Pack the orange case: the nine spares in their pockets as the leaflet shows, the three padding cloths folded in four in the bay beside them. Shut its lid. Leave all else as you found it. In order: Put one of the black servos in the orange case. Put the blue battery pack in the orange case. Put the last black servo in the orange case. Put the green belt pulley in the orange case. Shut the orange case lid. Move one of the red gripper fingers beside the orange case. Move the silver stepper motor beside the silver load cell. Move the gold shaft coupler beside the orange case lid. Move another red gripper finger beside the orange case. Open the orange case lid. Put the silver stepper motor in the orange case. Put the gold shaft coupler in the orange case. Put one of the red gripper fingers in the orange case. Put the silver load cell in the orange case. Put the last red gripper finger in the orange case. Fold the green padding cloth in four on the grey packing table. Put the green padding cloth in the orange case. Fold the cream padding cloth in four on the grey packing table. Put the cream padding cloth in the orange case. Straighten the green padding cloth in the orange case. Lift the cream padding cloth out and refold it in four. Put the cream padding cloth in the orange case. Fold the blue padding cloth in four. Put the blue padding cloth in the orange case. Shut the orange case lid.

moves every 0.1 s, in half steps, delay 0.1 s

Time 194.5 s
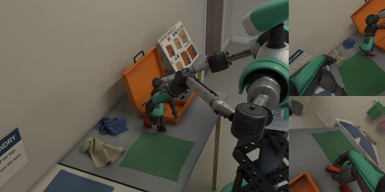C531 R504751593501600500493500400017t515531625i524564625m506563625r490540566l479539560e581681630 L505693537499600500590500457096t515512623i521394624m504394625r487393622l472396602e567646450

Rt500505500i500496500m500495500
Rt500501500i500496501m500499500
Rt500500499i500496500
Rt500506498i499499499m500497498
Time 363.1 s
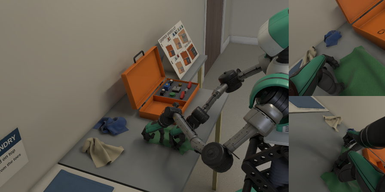C531 R523756556501600500408501539000t516547620i523556625m501552622r490543556l478542551e595702616 L494755571499600501592502462050t515487624i524421625m506421625r490460566l479461560e553709483

L500508500t501499500
hold
Lt501495501i500504500m500503500
Lt501488499i499506499m500505499r500500499l500500499
Lt502473495i499513498m500512497r500500497l501500498
L500510500t503464490i498517496m499516495l501500497
Lt504467488i499518496m499517495r500500497
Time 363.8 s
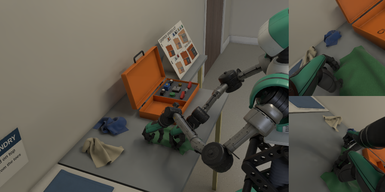C531 R523756556501600500408501539000t516547620i523556625m501552622r490543556l478542551e595702616 L494755571499600501592502462025t516470622i523431624m506430623r490460565l479461558e553709484

Lt502481493i499513497m500513497r500500497l501499497
L502504499t498524508i502489504m501491505r500500502l500500502
L502506499t497529508i502487504m501487506r500500502l500500503
R500500500 L500500500t497532507i502486504m501486505r500499503l500500503
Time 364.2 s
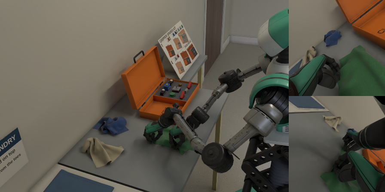C531 R523756556501600500408501539000t516547620i523556625m502552622r490543556l478542551e595702616 L494756571498600501592502462009t516461621i523438623m506437623r490460563l479461557e554710483

Lt499516502i502488502r500500502
Lt500509501m500496501l500500501
Li500496500
Lt500504501i499504500
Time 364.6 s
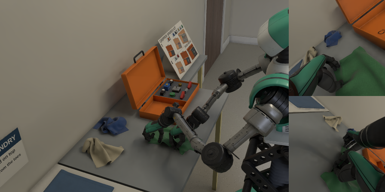C531 R523756556501600500408501539000t516548620i523556625m502552622r490543556l478542551e595702616 L494755571498600501592502462039t515480624i525424626m507429626r490460566l479461559e553709483

Lt500502501i499506499m500498500
L500506500t500508500i499501499m500493500
L494508502501500502500
L491508505501500504500t501508500m499494500
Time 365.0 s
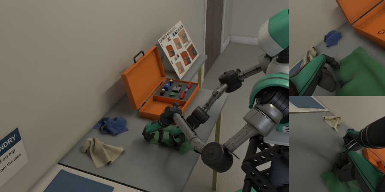C531 R523756556501600500408501539000t516548620i523556625m502552622r490543556l478542551e595702616 L494755571498600501592502462040t514481625i524427626m507425626r490460566l479461560e553709484

L489506506m500500499
L487506506m500503499
L487506506t502500500
L487504506t502496500m500502500
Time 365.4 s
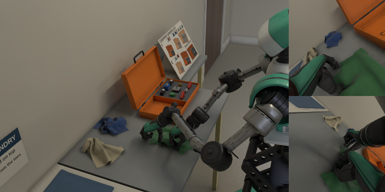C531 R523756556501600500408501539000t516548620i523556625m502551622r490543556l478542551e595702616 L491755572497600501592503462051t514490625i524425625m506423625r490460566l479461560e553709485

L487504505t502494500
L486504507t502493500
L486502507t502493500
L486502507t501493500
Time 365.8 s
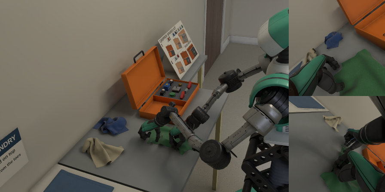C531 R523756556501600500408501539000t516548620i523556625m502551622r490543556l478542551e595702616 L489755574497600501592503462046t515486625i524425625m506425625r490460566l479461560e552709487

L487502506t501494500
L487502506
L487502506501500502500
L486502507
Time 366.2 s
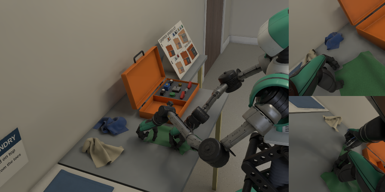C531 R523756556501600500408501539000t516548620i523556625m502552622r490543556l478542551e595702616 L486755575497600501592503462041t516481625i524425625m506425625r490460566l479461560e551709489

L486502507t500498499
L487504506
Lt499498499
L496502501
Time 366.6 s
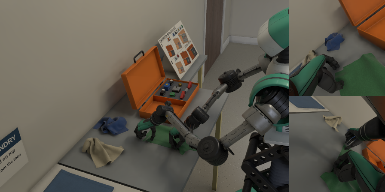C531 R523756556501600500408501539000t516548620i523556625m501552622r490543556l478542551e595702616 L484755576497600502592503462043t516482624i524425625m506425625r490460566l479461560e551708492

Lt499496500
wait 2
L500504500499500498500
L500504500498500494500t500495500
L499506498
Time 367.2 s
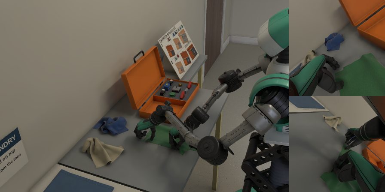C531 R523756556501600500408501539000t516548620i523556625m501552623r490543556l478542551e595702616 L484755576498600501592502462042t515482624i524425625m506425625r490460566l479461560e550708492

L497504499499500498500
hold
Lt500495499i500501500m500501500
L499504498t500496499
L501506497t500499500
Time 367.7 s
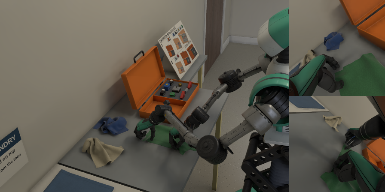C531 R523756556501600500408501539000t516548620i523556625m501552623r490543556l478542551e595702616 L484755576500600501593500462041t515481624i524426625m506425625r490460566l479461560e550708493

L503504497t500499500i500501500m500502500
L503504497t501488498i500506499m500505499r500500498l500500499
L505504496t500497500i500503500m500503500r500499500l501500500
L505504496t500496500i500505500m500504500
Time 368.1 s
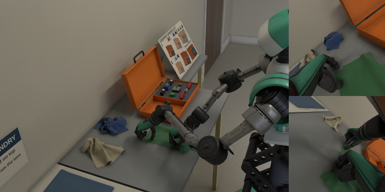C531 R523756556501600500408501539000t516548620i523556625m501552623r490543556l478542551e595702616 L485755576500600501593500462035t515478624i524429625m506428625r490460565l478461559e550708492

L504504499t499503501i500503501m500504501r500500501l500500501
L504504499i500504500
L505504496i500505500m500505500
L507506496t501493499i500504499m500503499l500500499
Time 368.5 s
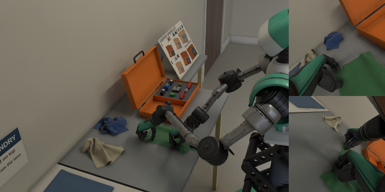C531 R523756556501600500408501539000t516548620i523556625m501552622r490543556l478542551e595702616 L485755575500600501593501462031t515479625i524433626m506433625r490460566l478461560e551708491

L505506496t502477494i499510497m500509496r500500497l501500498
L505506496t504464487i498516494m499515493l501500497
L503504497t504464485i498517494m499516493r500500497
L504502499i498512496m499512496r500500497l501500497
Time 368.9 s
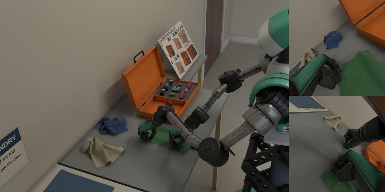C531 R523756556501600500408501539000t516548620i523556625m501552623r490543556l478542551e595702616 L487756575500600501593500462000t517457619i523444622m506445620r490460564l479461558e551709490

L503502497t502481491i498512496r500500497
L503504497t502480490i498513495m500508497r500500497l501499498
L505504496t503479489i498515494m500509496r500500497l500500498
L505506496t503478489i497516494m500510496l500500498
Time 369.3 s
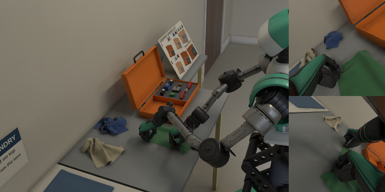C531 R523756556501600500408501539000t516548620i523556625m501552622r490543556l478542551e595702616 L487756574499600501593501462000t517455619i523445623m506448621r490460561l479461555e551709490

Lt503477488m499511495r500499497l500500498
Li496517493m499511495l500499498
Lt503476487i497518493m500511495
Lt503476487r499499499l500499499
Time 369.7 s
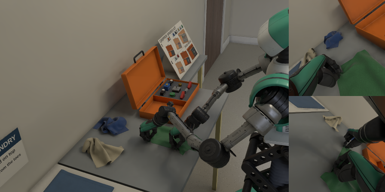C531 R523756556501600500408501539000t516548620i523556625m501552622r490543556l478542551e595702616 L488755574499600501593501462000t517454620i524446624m503452620r491459558l479460552e552709489

Lt503475486i496518492m502508496r499499499l500499499
Li498519491m502509496
Lt503475486i499520491m501509495r500499499l500499499
Lt501476487i499521491m499510494r500498499
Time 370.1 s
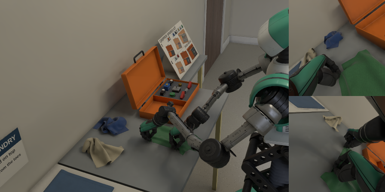C531 R523756556501600500408501539000t516548620i523556625m502552622r490543556l478542551e595702616 L488755574499600501593501462000t519451619i520446625m506455621r490458557l478459551e552709489

hold
Lm500503499
Lt504479487i494521490
L504508501t504480488i494519491m500503499
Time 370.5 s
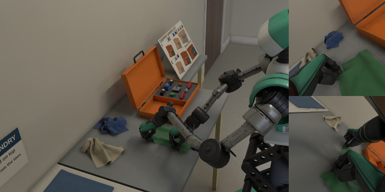C531 R523756556501600500408501539000t516548620i523556625m502551622r490543556l478542551e595702616 L487755574499600501593501462000t515446618i524449625m505460617r490457556l478458551e552709489

R500498500 L504506501i494517492
R501496502 L504502501m500504498
hold
Rm503489494
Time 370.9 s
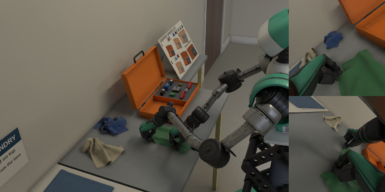C531 R523755556501600500408501539000t516548620i523556625m502551622r490543556l478542551e595702617 L488755574499600501593501462000t515446618i524452624m505460618r490457556l478458551e552709489

hold
L500500500
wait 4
L500498500t504484490i495513493m500502499l500500501
L500494500t502504501i499498499m501487505r500502504
L498488501t500531507i500477502m501468508r500504505l501502505
L498484501t500539507i500472502m501464507r500502509l501502508
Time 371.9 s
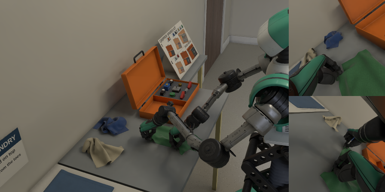C531 R523755556501600500408501539000t516548620i523556625m502551622r490543556l478542551e595702617 L488755574500600501593501462000t516446618i525450624m505458618r490458558l478458552e552709489

L498482501t499539507
L499480503t499524501i499485499m501481501r500500504l500501504
L496480501t499509499i499493499m500492500r500500502
L498482501m500496500
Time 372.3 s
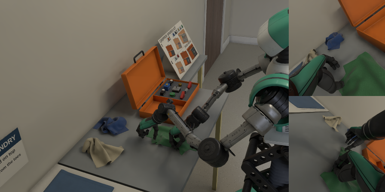C531 R523755556501600500408501539000t516548620i523556625m502551622r490543556l478542551e595702617 L487751574499600501593501462048t515485624i524423626m506422625r490460565l479461559e551708489

L500486500t500501500
L502488499
L504494499
L506498498
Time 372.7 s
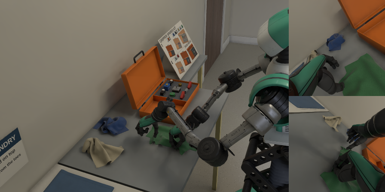C531 R523755556501600500408501539000t516548620i523556625m502551622r490543556l478542551e595702617 L487748574500600501593501462052t515487624i524420625m506420625r490460566l478461559e550707489

L506500498
L506500498
L505502496
L507502496
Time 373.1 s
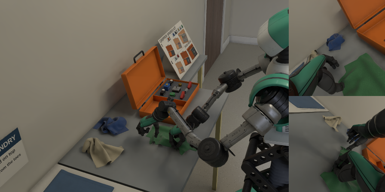C531 R523755556501600500408501539000t516548620i523556625m502551622r490543556l478542551e595702617 L488749574500600501593501462052t515487624i524420625m506420625r490460566l478461559e550708489

hold
hold
hold
L506500498t500505500i500494500m500495500
L511500494499500498500
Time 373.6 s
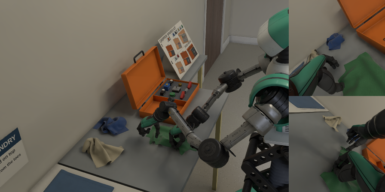C531 R523755556501600500408501539000t516548620i523556625m502551622r490543556l478542551e595702617 L489749573500600501593501462052t515487624i524420625m506420625r490460566l478461559e551708488

L520502489499498498500
L525502487499496498500i500499500
L529504486
L525504485497498499500
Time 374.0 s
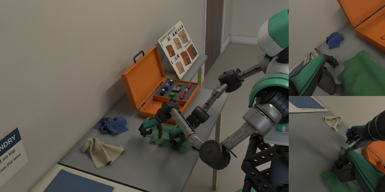C531 R523755556501600500408501539000t516548620i523556625m502551622r490543556l478542551e595702617 L492749572500600500593500463062t515491624i524414625m506415625r490460566l478461559e552708485

L518508490497498499500
L511512494
L505516496
L502516499
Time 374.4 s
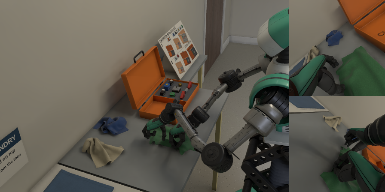C531 R523755556501600500408501539000t516548620i523556625m502551622r490543556l478542551e595702617 L496751569501600499594499465062t515492624i524415625m506415625r490460566l478461559e553709483

L500516500
L501514502
L500512500
L500506500
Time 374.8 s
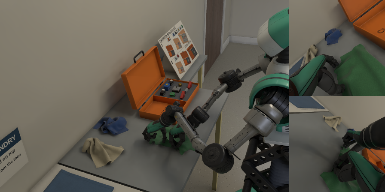C531 R523755556501600500408501539000t516548620i523556625m502551622r490543556l478542551e595702617 L496754569501600499593499465062t515492624i524415625m506415625r490460566l478461559e554710483

hold
L500500500
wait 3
L500502500
L500504500
L502506499
Lt500497500i500501500m500501500
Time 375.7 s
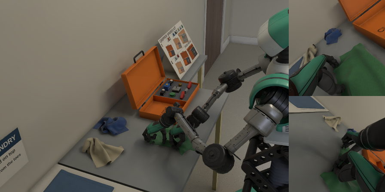C531 R523755556501600500408501539000t516548620i523556625m502551622r490543556l478542551e595702617 L496755569501600499594499465062t515492624i524415625m506415625r490460566l478461559e554711483

Lt500491500i500504500m500504500r500500499l501500499
Lt501486499i499507500m500506500r500500497l501500497
Lt501485499i499508500m500507500
Lt501486498i500508499m500507499r500500497
